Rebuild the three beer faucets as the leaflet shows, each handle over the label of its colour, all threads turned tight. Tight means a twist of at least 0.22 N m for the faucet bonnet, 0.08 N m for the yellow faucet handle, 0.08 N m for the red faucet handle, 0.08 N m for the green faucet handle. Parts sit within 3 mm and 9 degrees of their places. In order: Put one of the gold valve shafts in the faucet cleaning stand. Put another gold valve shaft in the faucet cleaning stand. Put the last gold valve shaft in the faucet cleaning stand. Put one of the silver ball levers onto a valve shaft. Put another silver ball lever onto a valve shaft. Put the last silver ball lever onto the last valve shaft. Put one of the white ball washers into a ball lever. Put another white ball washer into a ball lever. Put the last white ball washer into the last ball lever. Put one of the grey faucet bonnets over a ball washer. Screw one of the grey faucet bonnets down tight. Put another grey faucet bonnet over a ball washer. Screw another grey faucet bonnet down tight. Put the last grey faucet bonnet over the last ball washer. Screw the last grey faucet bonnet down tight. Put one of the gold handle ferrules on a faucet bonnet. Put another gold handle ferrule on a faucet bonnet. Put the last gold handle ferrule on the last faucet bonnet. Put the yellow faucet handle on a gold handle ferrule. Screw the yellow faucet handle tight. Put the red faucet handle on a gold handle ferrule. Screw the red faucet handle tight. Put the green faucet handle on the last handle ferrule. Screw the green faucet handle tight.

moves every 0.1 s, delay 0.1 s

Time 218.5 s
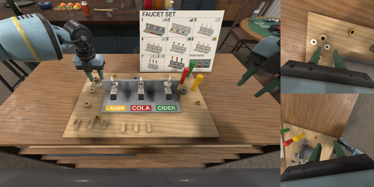C551 R580563306499600501550501414040e636519254 L447595349501600501600499501040e397531291 E500551

L500518500
L500511500
hold
hold
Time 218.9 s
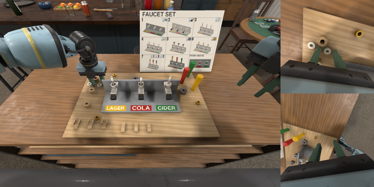C551 R580563306499600501550501414040e636519254 L446604349500600500600500501040e397534291 E500551

hold
hold
L500500500500500500460
hold
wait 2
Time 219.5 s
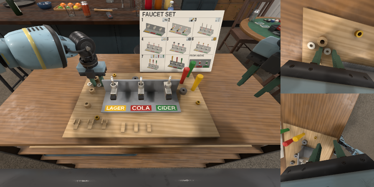C551 R580563306499600501550501414040e636519254 L446604349500600501600500501031e397535291 E500551

hold
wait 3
L501494499
L503484499
L510471496501500500500
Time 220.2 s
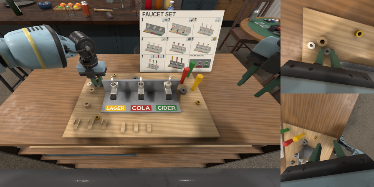C551 R580563306499600501550501414040e636519254 L447603349500600500600500501020e397534291 E500551

L522459491502500500500e506477500
L533453487503500500500e511473501
L540454484503500500500e516473503
L544459483504500500500e520475503
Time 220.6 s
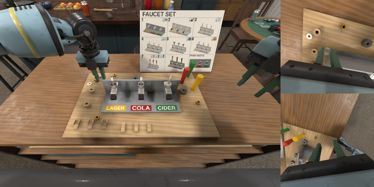C551 R580563306499600501550501414040e636519254 L455586345500600504600500501020e399525291 E500551

L547465482504501500500e524478504
L549469480504501500500e528479504
L551468479504500500500e532477503
L550469481505500500500
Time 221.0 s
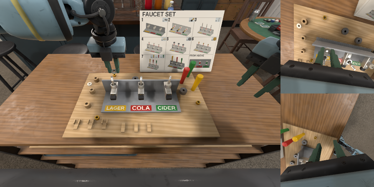C551 R580563306500600500550501414040e636519254 L473572338500600509600500501020e409515293 E500551

L547473482504500500500
L539482484503500499500
L528494489503500499500
L516506494
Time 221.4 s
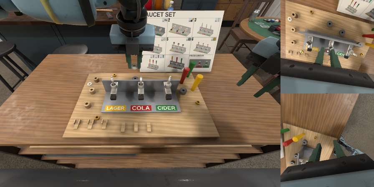C551 R580564306499600501550501414040e636519254 L494560330499599515600500501020e424507294 E500551

L506514498
L500513500500500500500
hold
L500501500
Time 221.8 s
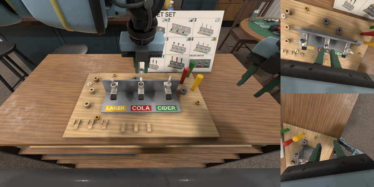C551 R580564306499600501550501414040e636519254 L500563327500598517600500501020e427508295 E500551

hold
L500500500
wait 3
L500501500
L500504501
L499506501
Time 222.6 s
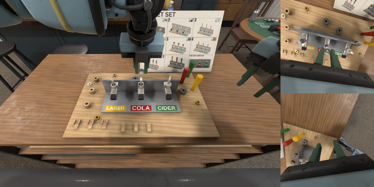C551 R580564306499600501550501414040e636519254 L500563328500598518600500501020e427509295 E500551

L499506500
L500505500
L500506500
L500506500
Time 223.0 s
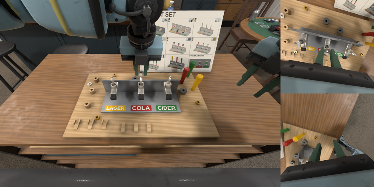C551 R580564306499600501550501414040e636519254 L500566328500598518600500501020e427510295 E500551

L500506500
L500505500
L500505500e502499500
L500506500
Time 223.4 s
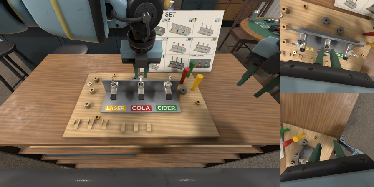C551 R580564306499600501550501414040e636519254 L500568328500598518600500501020e426511296 E500551

L500505500
L500505500
L500506500
L500506499
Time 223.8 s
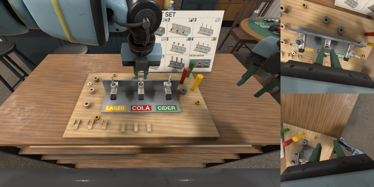C551 R580563306499600501550501414040e636519254 L500571328500598518600500501020e427511296 E500551

L500506499
L499505500
L499505500499500500500
L500505500497500500500
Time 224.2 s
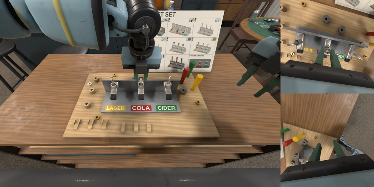C551 R580563306499600501550501414040e636519254 L500573328500598518600500501020e426512296 E500551

L500506500494500500500
L500505501492500500500
L500505501491500500500
L501505500492500500500
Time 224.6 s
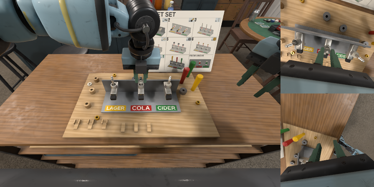C551 R580563306499600501550501414040e636519254 L500575328500599511600500501020e427515297 E500551

L501505500494500500500
L500506500497500500500
L499506500
L499505501
